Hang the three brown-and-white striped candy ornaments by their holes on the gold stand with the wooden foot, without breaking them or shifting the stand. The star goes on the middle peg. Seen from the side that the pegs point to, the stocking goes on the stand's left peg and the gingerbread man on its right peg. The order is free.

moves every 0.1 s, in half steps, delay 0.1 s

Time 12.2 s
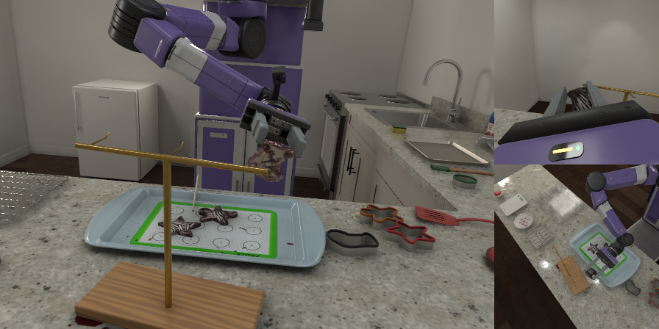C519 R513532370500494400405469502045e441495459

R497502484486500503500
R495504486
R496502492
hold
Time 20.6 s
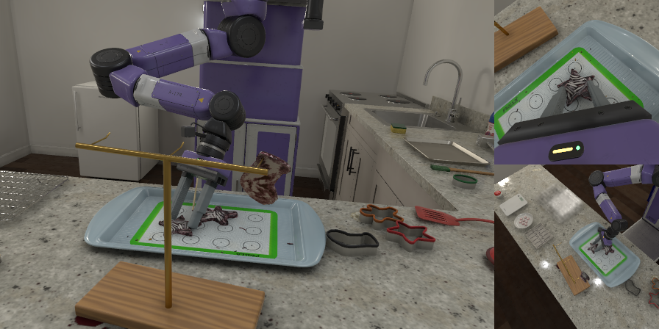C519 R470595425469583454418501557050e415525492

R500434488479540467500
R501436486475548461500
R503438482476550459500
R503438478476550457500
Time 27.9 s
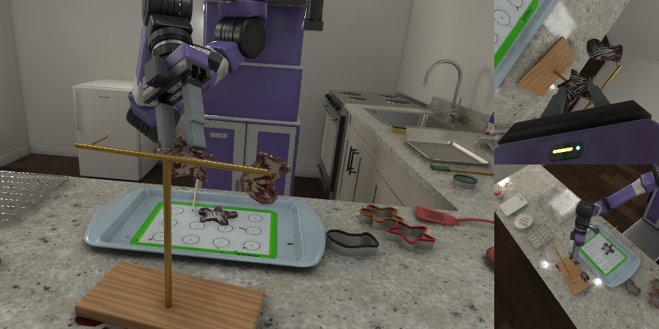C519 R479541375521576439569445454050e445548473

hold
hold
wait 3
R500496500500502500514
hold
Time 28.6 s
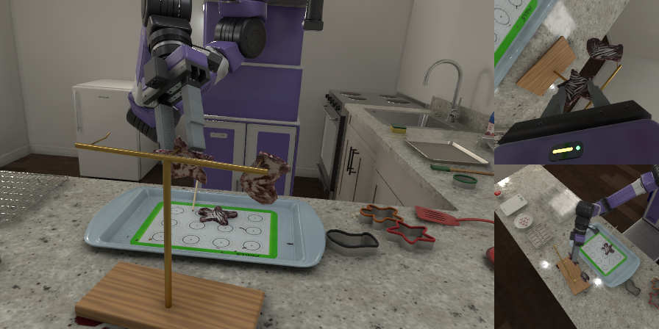C519 R479541374521576439569444454050e445548473

hold
hold
R502498502
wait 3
R505492522500496504500
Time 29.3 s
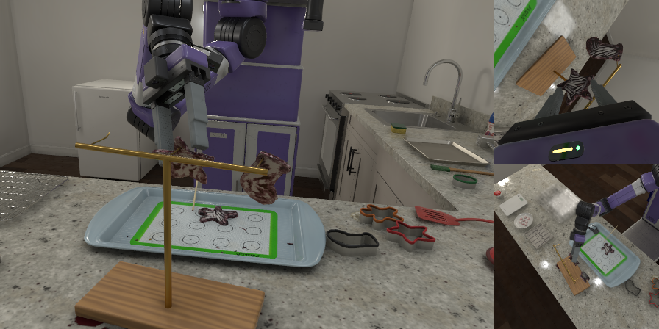C519 R479541374520576439569444454064e445548473

R508490544500492510500
R508512548499478528500
R506538546498462546509e479508523
R506550548500454552500e475506525
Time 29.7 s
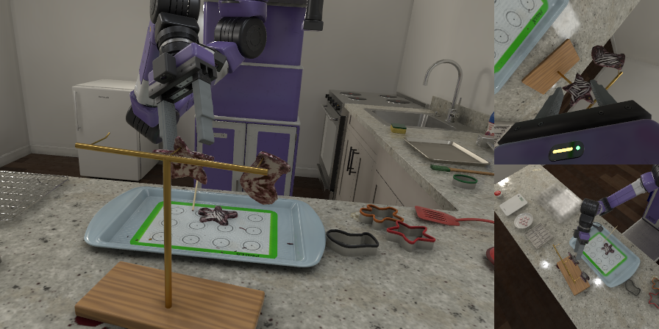C519 R480541381517578440578452460064e444550475

R506548552502452554510e471498525
R506542554506452554500e451472524
R504538558508450554500e429440523
R502538562510450552500e425422521
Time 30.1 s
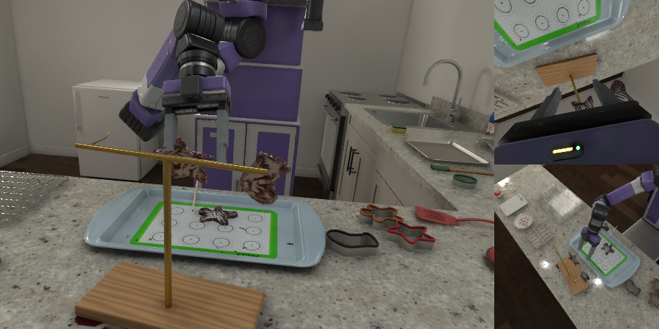C519 R481552392505583445599489492074e436548481

R504538564512448550500e443428514
R504534564516448549500e456422504
R504530564518448547500e468422495
R504528564520448547500e470408489
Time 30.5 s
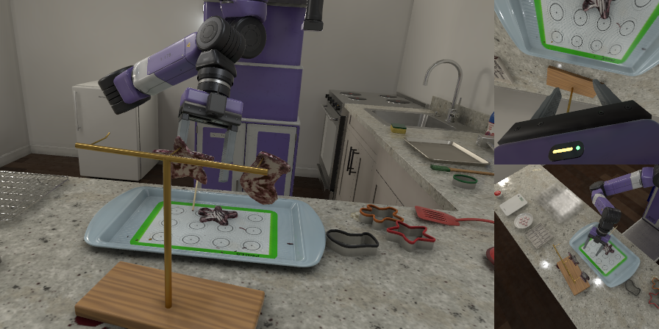C519 R482561405491587451591527531074e423532484

R504528564522448545500e485412481
R502526562524448543500e497414476
R504526560526446543500e505414470
R504526558528446541500e519430465
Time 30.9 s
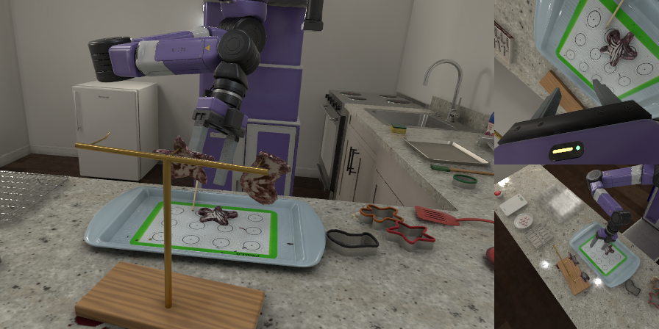C519 R482568419479589459558546568074e419513481

R502526556531448539500e523444465
R502528550533448537500
R500528546535448537500e544438454
R500528542537448535500e548446454
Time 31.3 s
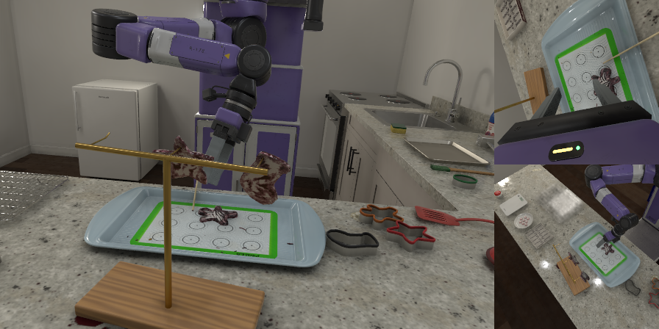C519 R483574431466588467511538592074e424500473

R501528536537450531500e546470460
R501532530533458527500e537494465
R499534522527466521500
R499532516518480513500
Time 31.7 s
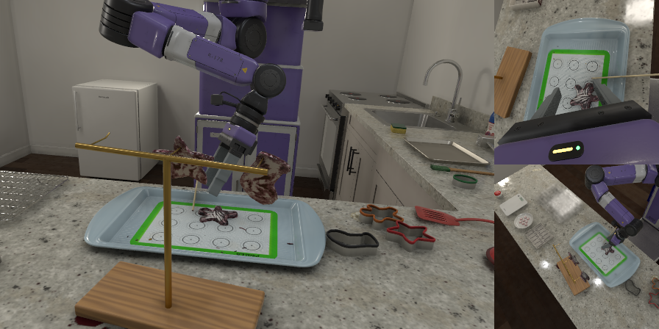C519 R482581439455586476469511595074e434493464

R500526510508492506500
R502514504502496502500
hold
R500498502
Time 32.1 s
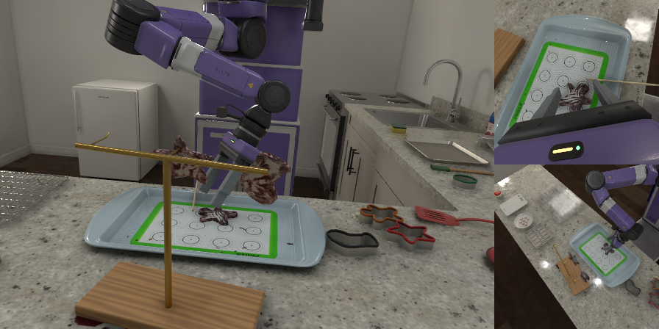C519 R482587441452585478459500591074e437496461

hold
hold
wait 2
R494510498
R486524495
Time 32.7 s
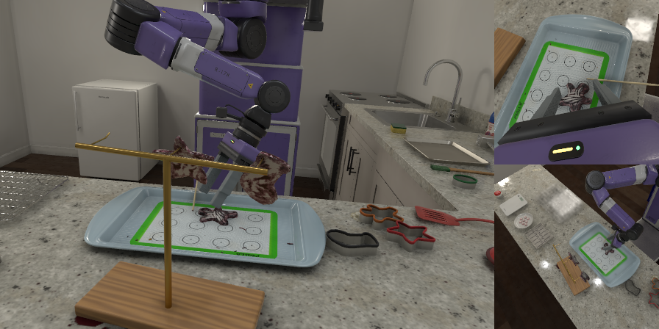C519 R482588441452585478459500591074e437496461

R486532495
R492530498
R496524498
R500516500
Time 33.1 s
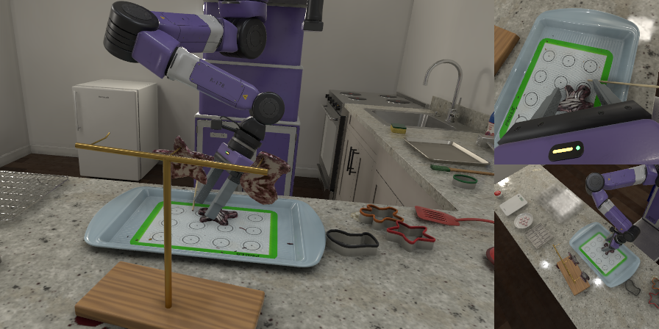C519 R480595440452585478459500591074e436499462

R502508502
hold
hold
R500498500502500500478
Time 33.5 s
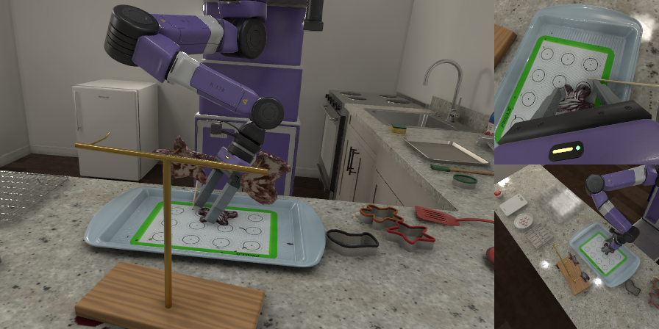C519 R480596440452585478459500591074e436501462

hold
hold
R500498502
hold
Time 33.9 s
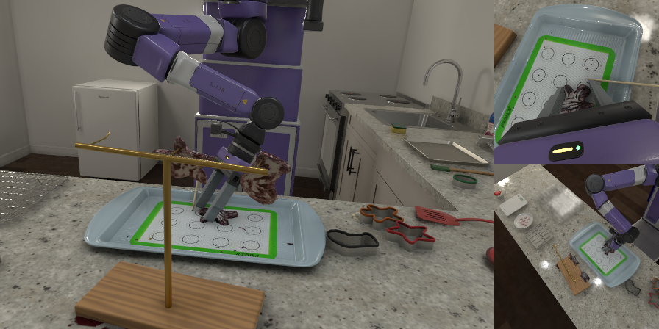C519 R480596440452585479459499591058e436501462

R500498502500500500492
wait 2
R500476500
R498450498
R490424488e488440512
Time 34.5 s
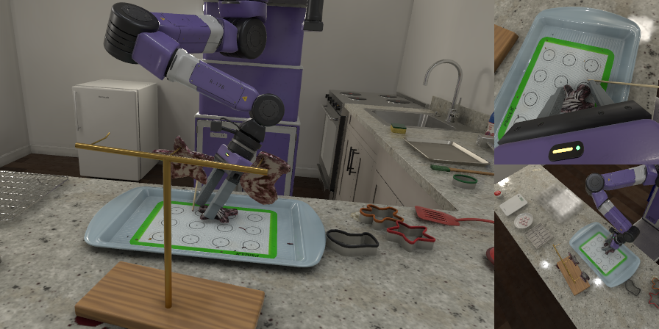C519 R480593439452585479459500591058e436500462

R483404475498498500500e481424521
R475396463498490500500e475416533
R472402451498480500500e470416543
R472414443496460502500
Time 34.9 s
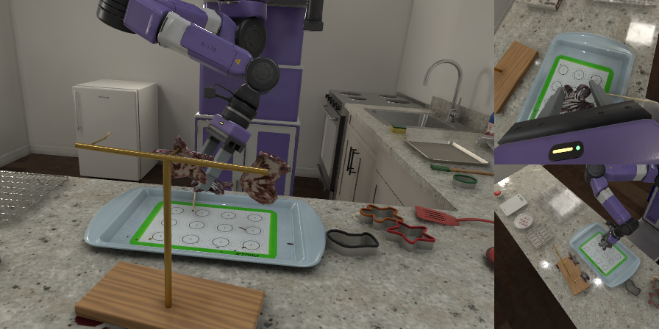C519 R476573433454585476454500589058e432485467

R474426443494440504500
R476438443490432508500e447462578
R478444445488432512500e441490582
R480448445485432513500e445498584
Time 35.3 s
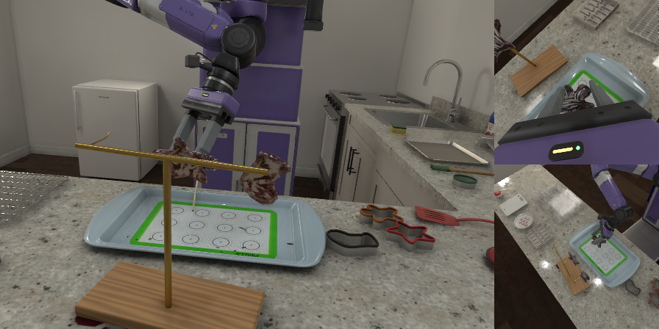C519 R470558420466582454421501561058e422471481

R480450445483434517500e445512584
R482454443481436521500e451516578
R482458443479438523500e465500573
R484460443475440525500
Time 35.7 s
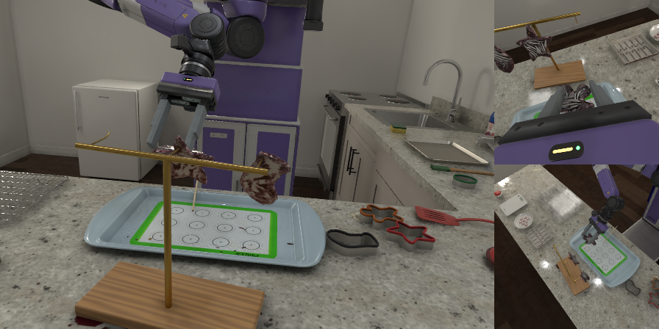C519 R466549409481573434403495522058e411472498

R484462445473442527500
R488468448471444529500
R490472450469450529500
R492480458471458527500
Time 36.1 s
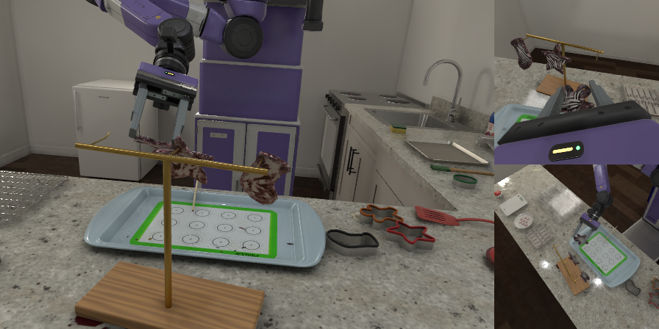C519 R462541396503554416407471479058e407472510

R495486468475466523500
R499490480481478515500
R500494488490486510500
R500496494
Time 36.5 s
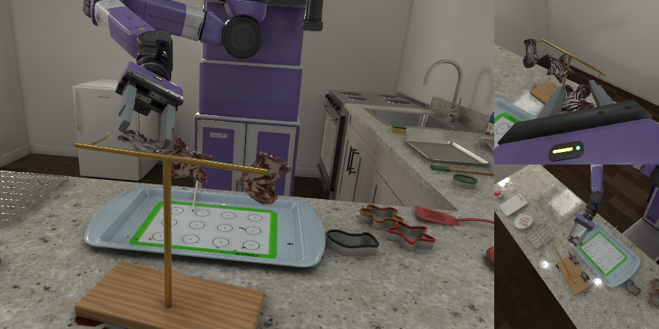C519 R461538390514542410418454466058e404480515

hold
hold
hold
R502498502498500500500
hold
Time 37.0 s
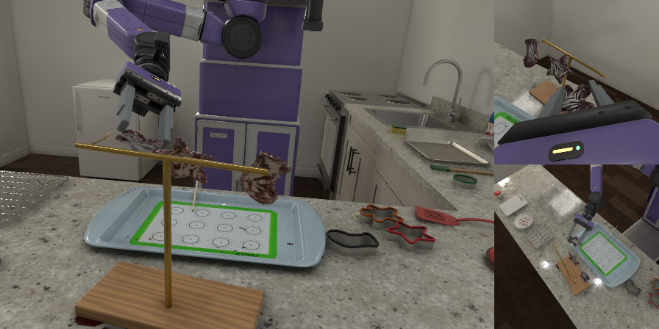C519 R461538389516540410420452464058e404480515

hold
hold
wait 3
R496492494488500504500
R490486490476500505500
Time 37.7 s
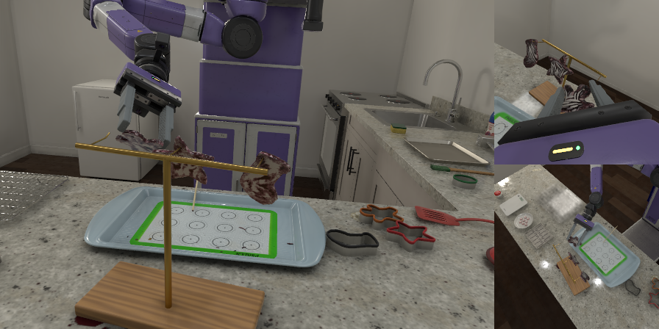C519 R461538389516540410420452465058e403481515

R485482485464500509500
R481478481458500510500
R483484479462500509500
R487494479472500507500
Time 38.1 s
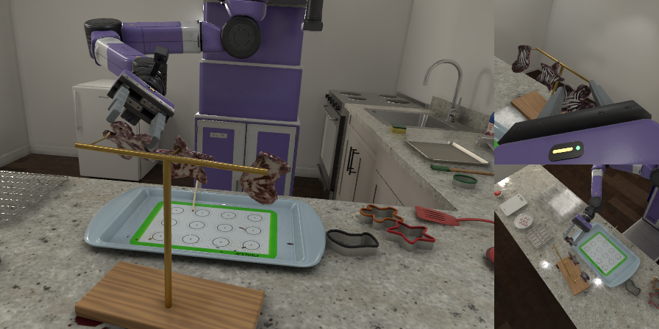C519 R458535385514518403423440477058e401505521

R493500482486500503500
R497504484
hold
R500500498
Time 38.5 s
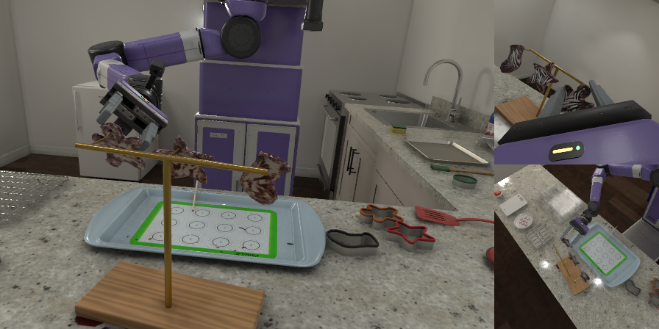C519 R456535381514506401425435485058e403520521

hold
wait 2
R500498500
R500500496498500500500
R500500496
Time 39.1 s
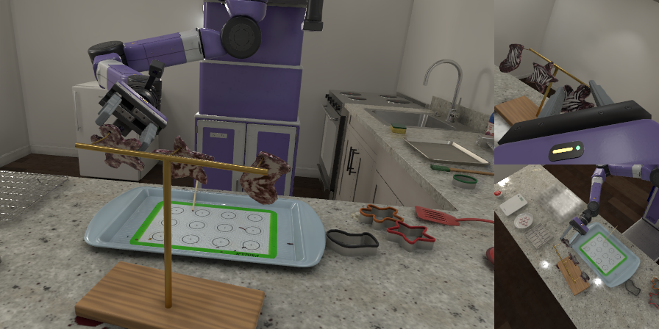C519 R455535380514506401425436485058e403521521

R500500496
R500500496
hold
hold
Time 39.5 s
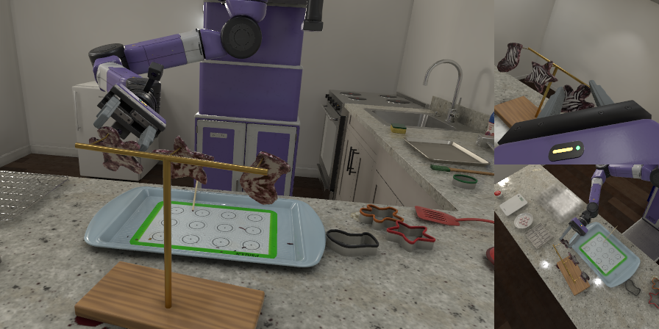C519 R455536379514505401425436486058e404522520

R500498500
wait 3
R500498498
R500500496
R500500496
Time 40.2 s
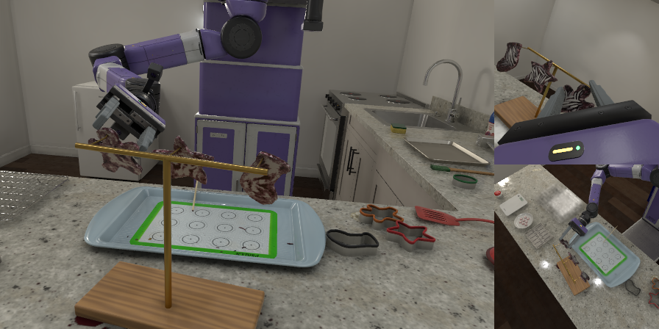C519 R455536379514505401425436486058e404523520

R500500496
R500500496
hold
hold
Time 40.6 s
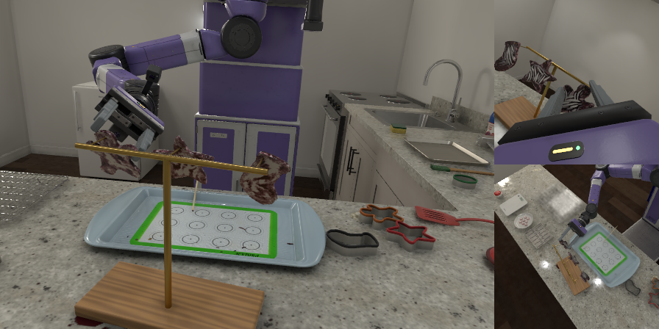C519 R455537378514505401425435486058e404523519

hold
hold
hold
hold
R502498500500500500514
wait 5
R502494510
